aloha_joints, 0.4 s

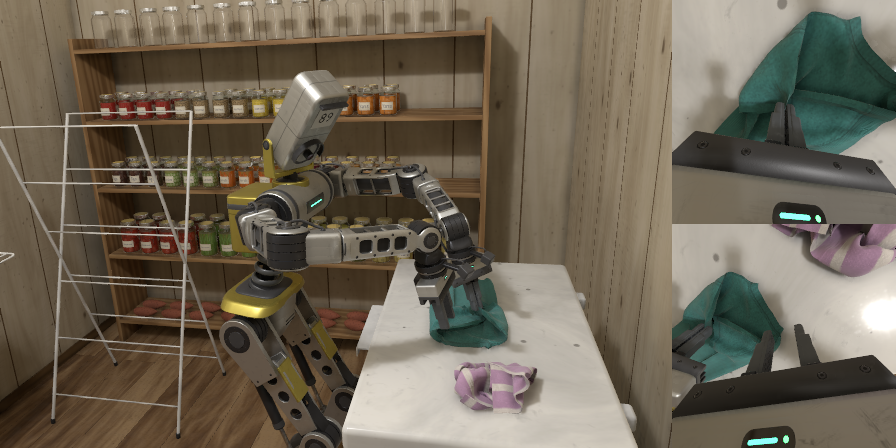R joints 102 52 -103 96 -85 70 -129, 515 -232 939, 22 17 -96, -12 -97 -20, 30. L joints 97 -5 -108 58 -89 72 16, 557 -57 897, 27 1 -96, -72 -66 -21, 2. Torso joints 368. Base. Camera 724 -1401 1535, -35 89 -30, 93 36 -4
[1.690, -0.087, -1.878, 1.013, -1.556, 1.250, 0.271, 0.02, 1.780, 0.914, -1.796, 1.672, -1.475, 1.221, -2.255, 0.27, 0.368, 0.000, 0.000, 0.000]

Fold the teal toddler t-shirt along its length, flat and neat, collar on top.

[1.707, -0.077, -1.859, 1.015, -1.549, 1.248, 0.264, 0.00, 1.780, 0.913, -1.796, 1.672, -1.474, 1.222, -2.256, 0.27, 0.368, 0.000, 0.000, 0.000]
